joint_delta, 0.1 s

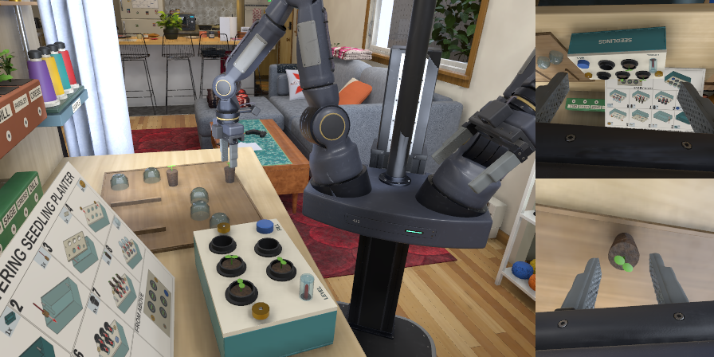R joints 56 -7 -29 127 -8 39 -41, 68 -478 939, -1 0 -100, 63 78 0, 48. L joints -2 -2 8 118 23 47 -72, 385 87 1123, 28 -62 -73, 91 40 0, 110. Torso joints 528. Base. Camera 1045 -21 1364, -86 -29 -41, -33 94 2

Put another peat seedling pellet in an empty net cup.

R498537484508529456471500 L500500500500501500499500 B500500500
